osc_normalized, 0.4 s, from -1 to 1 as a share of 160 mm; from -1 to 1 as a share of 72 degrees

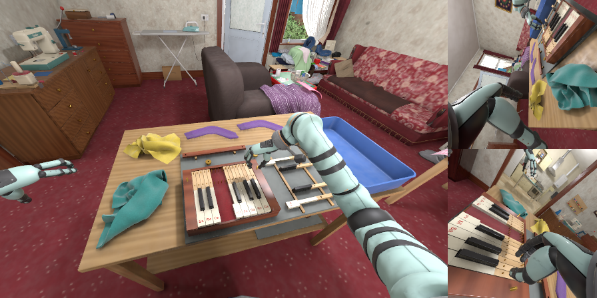R 507 -217 122, -1 5 -100, 39 92 4, 20, tips 12 23 105, 20 56 106, 5 56 106. L 466 326 214, 49 10 -87, -58 78 -24, 81, tips 13 10 103, 18 -89 104, 3 -90 105. Base. Head -12 33. Camera 172 -18 548, 71 -17 -69, -20 -98 4

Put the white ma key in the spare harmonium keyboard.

[0.210, -0.441, 0.006, -0.011, -0.008, -0.352, 0.49, 0.000, 0.000, 0.000, 0.000, 0.000, 0.000, 0.000, 0.000, 0.000, 0.000, 0.000, 0.000, 0.000, 0.000, 0.000, -1.00, 0.000, 0.000, 0.000, 0.000, 0.000, 0.000, 0.000, 0.000, 0.000, 0.000, 0.000, 0.000, 0.000, 0.000]
